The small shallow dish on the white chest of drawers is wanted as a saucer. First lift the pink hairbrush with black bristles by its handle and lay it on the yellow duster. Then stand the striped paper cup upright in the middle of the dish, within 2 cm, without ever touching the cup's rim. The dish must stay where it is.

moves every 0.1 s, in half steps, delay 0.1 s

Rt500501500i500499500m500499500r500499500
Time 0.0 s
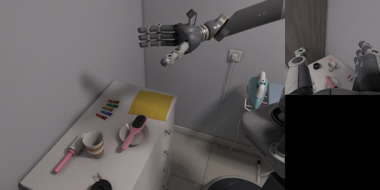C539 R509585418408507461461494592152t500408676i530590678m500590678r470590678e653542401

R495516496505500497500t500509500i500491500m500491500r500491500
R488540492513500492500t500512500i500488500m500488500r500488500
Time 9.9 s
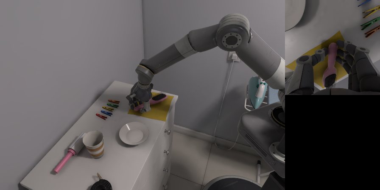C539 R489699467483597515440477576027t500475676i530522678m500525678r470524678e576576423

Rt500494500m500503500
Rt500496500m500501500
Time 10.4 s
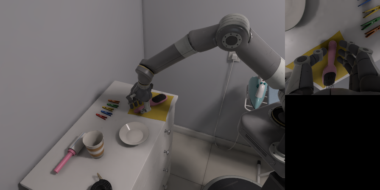C539 R489699467483597515440477576035t500470676i530528678m500528678r470528678e576576423

R500492500
R500490500
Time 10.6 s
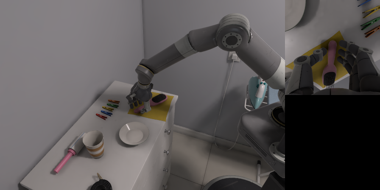C539 R489698467483597515440477576035t500470676i530528678m500528678r470528678e576575423

hold
hold
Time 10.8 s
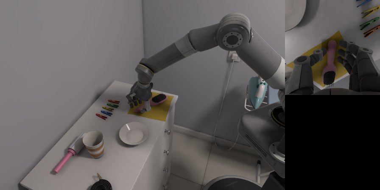C539 R489697467483597515440477576035t500470676i530528678m500528678r470528678e576575423

hold
R503472497t500492500i500508500m500508500r500508500
R504444493t500483500i500517500m500517500r500517500
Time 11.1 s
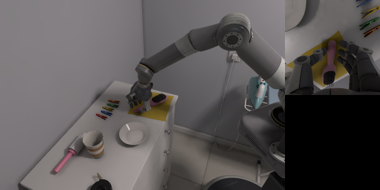C539 R489697467483597515440478576036t500470676i530528678m500528678r470528678e577574422

R502422482497506503500t500476500i500523500m500523500r500523500
R495416471494510506500t500473500i500526500m500526500r500526500
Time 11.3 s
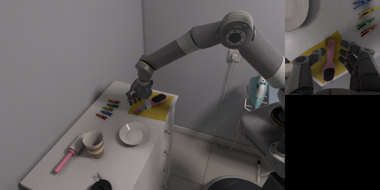C539 R490689466482597515440477577056t500460676i530539678m500539678r470539679e581570421

R485420457493514508500t500472500i500527500m500527500r500527500
R477430442490518511500t500471499i500527499m500527499r500525499
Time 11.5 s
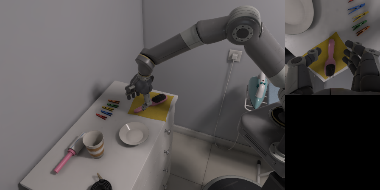C539 R489680462480597514445477580089t500444676i530556679m500556679r470556679e584566418

R467446426487520513500t500472500i500524500m500524500r500521500
R460462422488520511500t500479500i500518500m500517500r500522499
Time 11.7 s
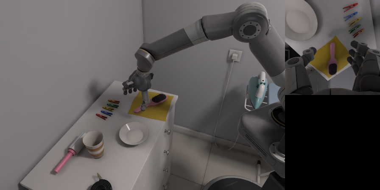C539 R485672454476596511452478585124t500427677i530573678m500573679r470572679e587564415

R457476419488522511500t500487500
R454482416487522513500t500495500i500507499m500507499
